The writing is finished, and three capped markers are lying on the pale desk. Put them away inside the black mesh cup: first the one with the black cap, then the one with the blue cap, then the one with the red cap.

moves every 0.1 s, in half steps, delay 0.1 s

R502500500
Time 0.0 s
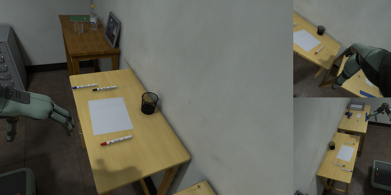C539 R448592320500600500592500540096t515488623i521606624m504606625r487607622e402551312

Rm500498500
Ri498500500m500481499r500489501
Ri496500500m500456485r500458494
Ri495500500m502445462r502437467
Rm502460457r503450448
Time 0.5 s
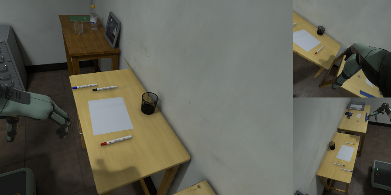C539 R448592320500600500592500540085t515488623i518605624m504571617r487576620e403551312

Ri498500500m502483470r502479458
Rr501497480
Rm500499494r500499493
Ri499500500m500500495r500500495
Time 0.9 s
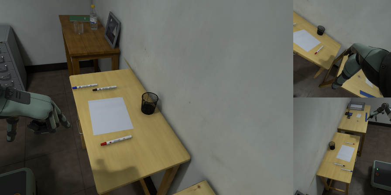C539 R448592320500600500592500540072t515488623i515605624m506543579r490540570e402551312

R501504512500498500500t500503501i500496501
R505512528500494500500t500507501i500493501
R509524555500486500500t500510501i500491501
R514536579500480500500t500511500i500491500
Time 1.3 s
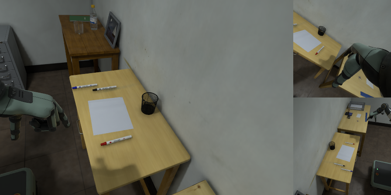C539 R448593322500600500591500542063t515493624i515599625m506543574r490540566e403552313

R519546601500476500500t500509499i500490496
R520554613500474500500t500509494i500490491
R522554619500472500500t500510488i500490487
R520556621502472500500t501511484i501491487
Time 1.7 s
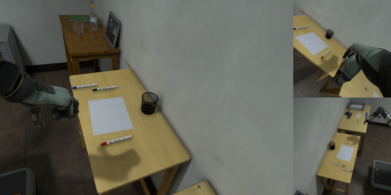C539 R451601339500600499584500554043t515506621i515585619m506543574r490540566e406558323

R520554623502472500500t501509488i501491492
R522554623502472500500t500509493i501491496
R522552625502472500500t500509498i500497499
R522554623502474500500t500504500i500497500
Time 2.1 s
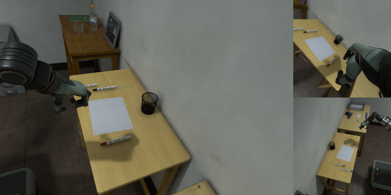C539 R455611360500600499574501568024t516519607i516573608m506543574r490540566e412565337

R522552623502474500500t500502500i500497500
R522552623502474498500
R522552623502472498500t500501500
R522554623502472500500t500500499i500499500
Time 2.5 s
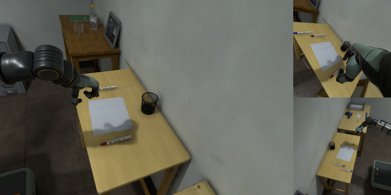C539 R459620382500600500562500578019t516522606i517570608m506543574r490540566e420572352

R522552623502472500500t501502499i501496499m500500499r500500498
R522552623502474500500t501500500i500500499m500501500r500501500
R522552623500474500500t501501501i500501500
R522554623500472500500t500500501m500500501r500500501
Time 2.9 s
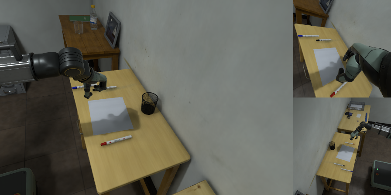C539 R462629403500600500548500587017t517524606i517568607m506544574r490540566e428580368

R522554623502472500500
R522554623502472500500
R522554621502472500500
R522554621502470500500
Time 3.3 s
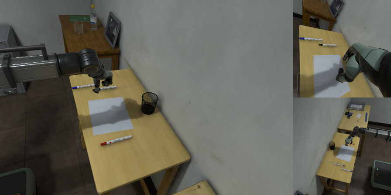C539 R466639425500600499533501594018t517524607i517569608m506544575r490540566e436588385

R520554619502470500500
R520556619502470500500
R520558619500468500500
R522560619500466500500
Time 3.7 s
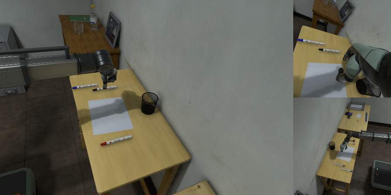C539 R470649446500600500515500599018t517524607i517569608m506544575r490540566e446596404

R520560619500464500500
R520562617502464500500
R518564613502460500500
R518568609502458500500
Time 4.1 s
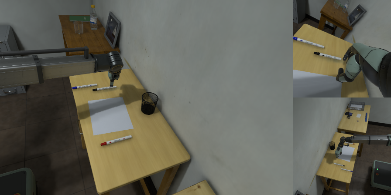C539 R473660466500600499494501600018t517524607i517569608m506544575r490540566e457605424

R517566595502458500500
R514558579502462500500
R511544555500468500500
R506532534500476500500
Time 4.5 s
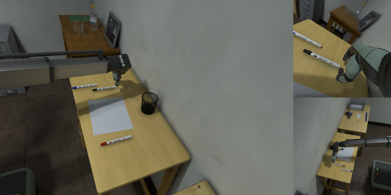C539 R476671483500600500470500595018t517524607i517569608m506544575r490540566e467616442

R503520518500484500500
R502508508
hold
hold
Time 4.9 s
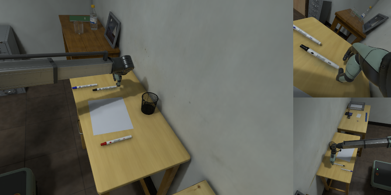C539 R477675486500600500461500592018t517524607i517569608m506544575r490540566e471620448

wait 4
R502496496
hold
hold
R500498500
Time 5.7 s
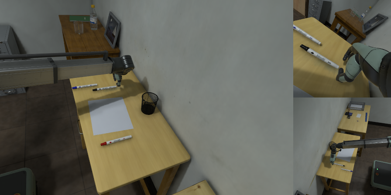C539 R477674486500600500461500592018t517524607i517569608m506544575r490540566e471620448

hold
R498500500
R494508496
R486520493
R480538491500498500500
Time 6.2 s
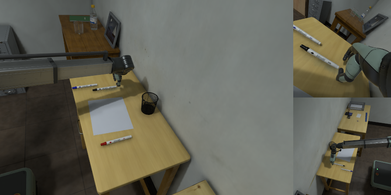C539 R477675486500600500461500592018t517524607i517569608m506544575r490540566e471620448

R479548489t500502500i500498500
R484546491t500505499i500495500
R490534493
R496518498t500504500i500495500
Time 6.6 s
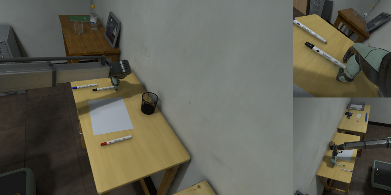C539 R473682485500600500460500592015t517526607i517568608m506543574r490540566e468626446

Ri500495500
hold
Rt500502500i500496501
Rt500503500i500495501
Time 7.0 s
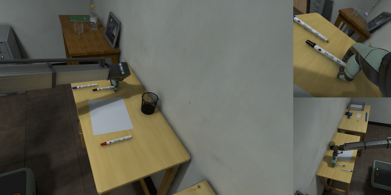C539 R473684485500600500460500592008t517530607i518562607m506543574r490540566e467628446

Rt500503500
Rt500503500i500495500
Rt500500499i500499499
Rt501502498i501497498m500500498r500500498
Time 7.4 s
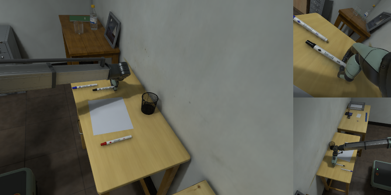C539 R472684485500600500460500592004t517532607i518559608m506543574r490540566e467628446

R502500496t501504497i501495497m500500497r500500497
R502484496502500496500t501505498m500500497r500500497
R502462494505500488500i501494498m500500497r500500497
R509430490509502480500t500505498m500500497r500500497
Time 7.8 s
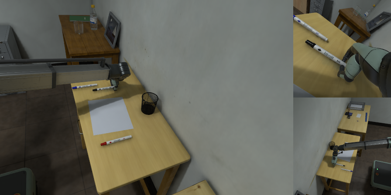C539 R473684484500600500460500592002t518533606i519558607m506543572r490540563e467628446

R517406485511504473500i501494498m500500497r500500497
R531390476512504467500m500500497r500500497
R544386466512504463500
R556388457514504463500m500500497r500501497
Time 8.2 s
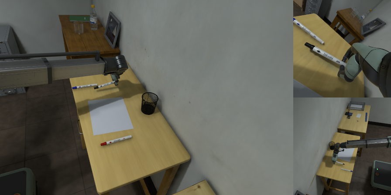C539 R476670482515599506462501592002t517534606i519558608m506544568r490540560e462616441

R567394451514504465500
R575402448514504465500m500500497
R581408446512504465500m500501498r500501499
R583418442512504467500
